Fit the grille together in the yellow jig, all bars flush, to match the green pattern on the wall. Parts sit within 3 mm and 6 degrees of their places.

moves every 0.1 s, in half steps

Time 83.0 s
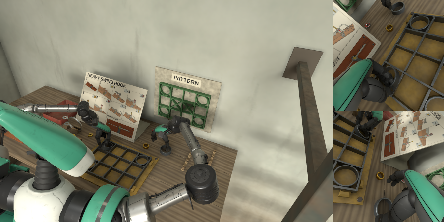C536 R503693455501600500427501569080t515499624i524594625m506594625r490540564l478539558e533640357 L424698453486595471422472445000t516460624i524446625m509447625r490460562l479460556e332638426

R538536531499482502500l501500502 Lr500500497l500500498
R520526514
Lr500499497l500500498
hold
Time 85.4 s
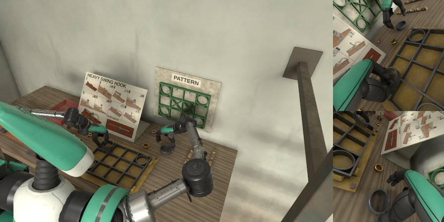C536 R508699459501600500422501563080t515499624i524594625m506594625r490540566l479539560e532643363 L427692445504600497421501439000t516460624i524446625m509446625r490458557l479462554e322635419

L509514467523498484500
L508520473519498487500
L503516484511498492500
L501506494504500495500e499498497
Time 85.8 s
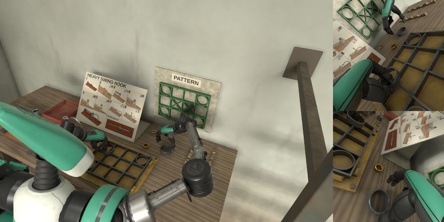C536 R508699459501600500422501563080t515499624i524594625m506594625r490540566l479539560e532643363 L429695441513599510422517439000t516460624i524446625m509446625r490458557l479462554e319637418

Le497494496
hold
hold
L500502500
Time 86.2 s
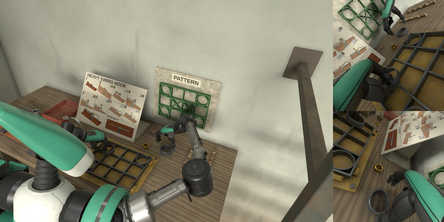C536 R508699459501600500422501563080t515499624i524594625m506594625r490540566l479539560e532642363 L429695441514598510422517439000t516460624i524446625m509446625r490458557l479462554e319636418

L501506498
L499510497
L499510497
L498508499
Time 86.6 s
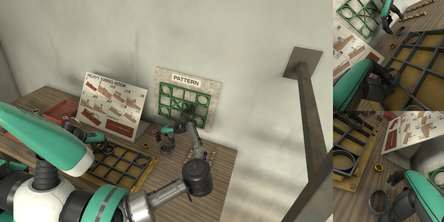C536 R508699459501600500422501563080t515499624i524594625m506594625r490540566l479539560e532642363 L429697440514599510422517439000t516460624i524446625m509446625r490458557l479462554e319637418

L500502500
hold
hold
hold
Lt502481492i498509496m497510495l500500501
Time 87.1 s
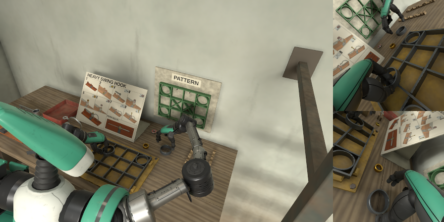C536 R508699459501600500422501563080t515499624i524594625m506594625r490540566l479539560e532642363 L429698440514599510422517439000t516460624i524446625m509446625r490458557l479462554e319637418

Lt500493498i499503499m499504499l500500501
L500496500t500501500i500499500m500499500l501500500
Lt500501500i500499500l501500500
L500496500t500501500i500498500m500498499
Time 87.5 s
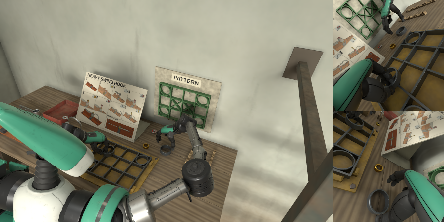C536 R508699459501600500422501563080t515499624i524594625m506594625r490540566l479539560e532642363 L429697441514599510422517439003t516462624i524444626m510444626r490458556l479462554e319637418

L500494500t500502499i500498499m500498499
L498482499t500505500i500494500m500493500r500501502l500500501
L498470499t500511500i500491500m500490500r500502503l500499503
L499464497t500508500m498492500r500501506
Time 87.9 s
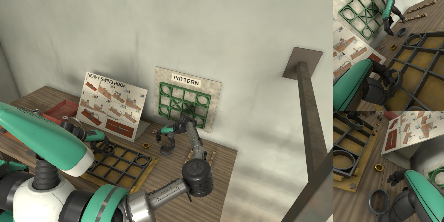C536 R508699459501600500422501563080t515499624i524594625m506594625r490540566l479539560e532642363 L428694441514598510422517439014t516467624i524439625m509438625r490459558l478462555e319636417

L501466498t500505500l501499503
L501478498m498499500r500500503l501499503
L500492500r500500502l500500502
Lm499500500r500500502l500500501
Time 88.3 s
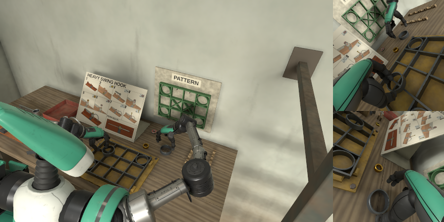C536 R508699459501600500422501563080t515499624i524594625m506594625r490540566l479539560e532642363 L429690440514598510422517439023t516472624i524435625m507434625r490460563l479461559e318635416

Lr500500502
Lr500500502
L502500501499502502500t499506500i500493500m500494500
L507500503498506504500t499512500i500488500m500488500r500500501
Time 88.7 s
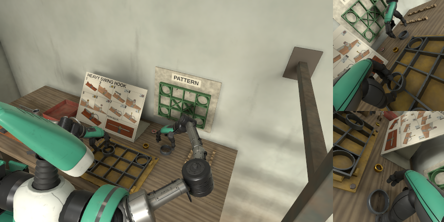C536 R508698459501600500422501563080t515499624i524594625m506594625r490540566l479539560e532642363 L429690441513599510422516440030t515475624i524431625m507431625r490460565l478461559e318635417

L510498507497510505500t500516500i500484500m500484500
L510498507497512505500t500518500i500483500m500483500
L510498507497512505500t500518500i500483500m500483500e515490505
L509500504497512507500i500488500
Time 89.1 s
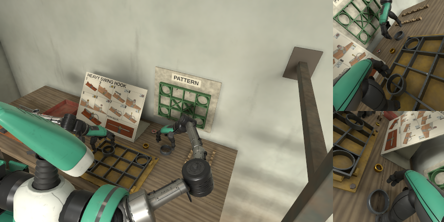C536 R508699459501600500422501563080t515499624i524594625m506594625r490540566l479539560e532642363 L431690442510599507417512446073t515497624i524409626m507409625r490460566l479461559e321634418

L510498507497512507500
L510498507497512505500
L510498507497510505500
L510498507496510505500
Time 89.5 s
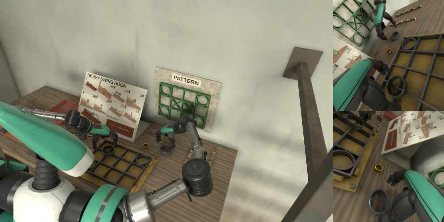C536 R508699459501600500422501563080t515499624i524594625m506594625r490540566l479539560e532642363 L433689443506600504412507453080t515501624i524406625m507406625r490460566l479461559e324633420

L511498505495512506500
L511498505497512507500
L510498507497512505500
L510498507497510505500
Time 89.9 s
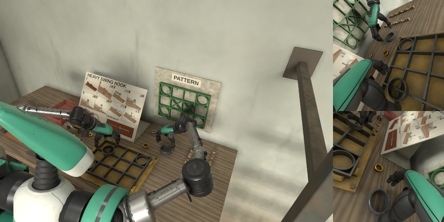C536 R508699459501600500422501563080t515499624i524594625m506594625r490540566l479539560e532642363 L434689444502600501409502459080t515501624i524406625m507406625r490460566l479461559e328633422

L506500505498508504500
L504500500
L502500501500502500500
L500498500
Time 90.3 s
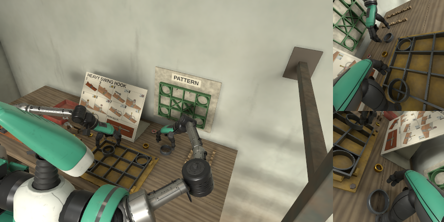C536 R508698459501600500422501563080t515499624i524594625m506594625r490540566l479539560e532642363 L435689445500600501407500463080t515501624i524406625m507406625r490460566l479461559e330633423

hold
L499500497t500496500i500502500m500503500
L499510497t500494500i500505500m500505500
L501522498t500494500m500505500e504500502
L500530500t500494500i500505500m500505500e507502503
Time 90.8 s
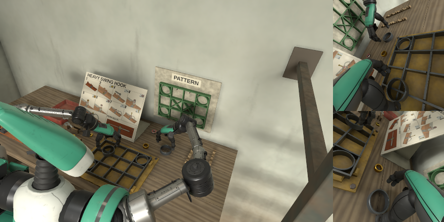C536 R508698459501600500422501563080t515499624i524594625m506594625r490540566l479539560e532642363 L435691445500600501407500463073t515497624i524409625m507409625r490460566l479461559e330634423

L500530500t500494500i500505500m500505500
L498524499t500495500i500505500m500505500
L498514499t500495500i500505500m500505500
L500506500t500500501i500505500m500505500
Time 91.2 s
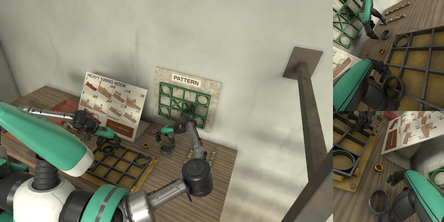C536 R508698459501600500422501563080t515499624i524594625m506594625r490540566l479539560e532642363 L435696445500600501407500463060t515491624i524416625m507416625r490460566l479461559e330635424

Li500505500m500505500
Li500505500m500505500
Lt501501500i500500499m499500500
Lt501489499i500503499m500504499r500500499l500500499
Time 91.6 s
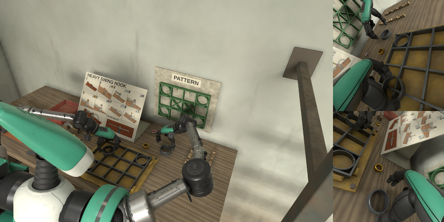C536 R508699459501600500422501563080t515499624i524594625m506594625r490540566l479539560e532642363 L436696445500600501407500463060t515494625i524420625m506419625r490460566l479461559e330635424

Lt501478498i499508499m500508498r500500497l501500498
Lt502470496i499513499m500513497l501499497
Lt502472496r500500497
Lt502471495i499515498m500515496r500500497l501499497
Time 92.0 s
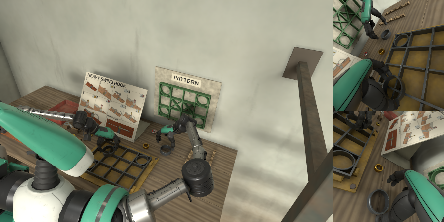C536 R508698459501600500422501563080t515499624i524594625m506594625r490540566l479539560e532642363 L435696445500600501407500463055t515491625i524420625m506420625r490460562l479460556e330635424

Lm500515497
Lr500500497l500500498
L499490502t501476497i499512499m500512498r500499497l500500498
L497470505t501482498i499509499m500509498
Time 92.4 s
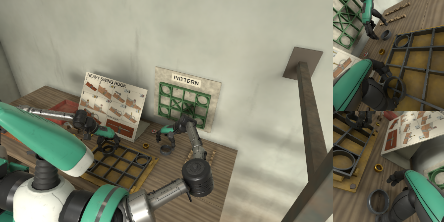C536 R508699459501600500422501563080t515499624i524594625m506594625r490540566l479539560e532642363 L435695445500600501407500463042t514482624i524427625m507424625r490459559l479460553e330635424

L488464521506500501500t501488499i499508500m500508499l500499499
L480472542518500500500t501495500i500506500m500507500r500499500l500499500
L475490553522502499500t500496500i500506500m500506500r500499501l500500501
L481506540516502499500t500501501i500501500m500501501r500501508l500502507e486502493
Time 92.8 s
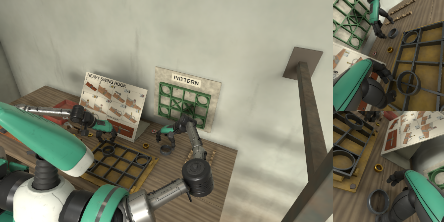C536 R508698459501600500422501563080t515499624i524594625m506594625r490540566l479539560e532642363 L432691453500599511407504464022t516471623i523435625m507434624r490459559l478460554e327634422

L491508520t499500501i500503501m500503501
Lt500500501
Lt500497500i500504500m500504500
Lt500496500i500506500m500505500
